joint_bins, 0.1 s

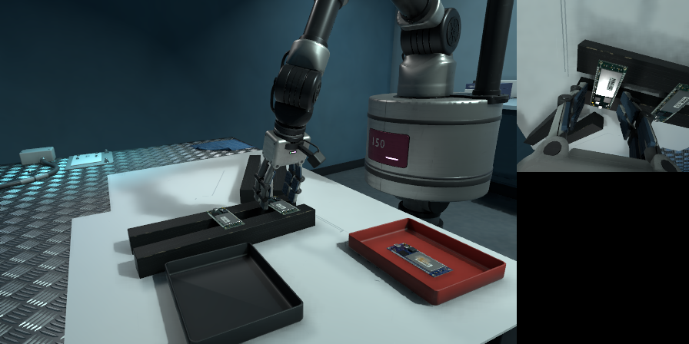R joints -14 57 95 -34 37 129, 524 37 68, 3 -34 -94, 100 7 0, 64. Torso joints 135. Camera 854 680 340, -39 -87 -29, -91 42 -4

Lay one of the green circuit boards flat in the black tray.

128 128 128 128 128 128 84 128
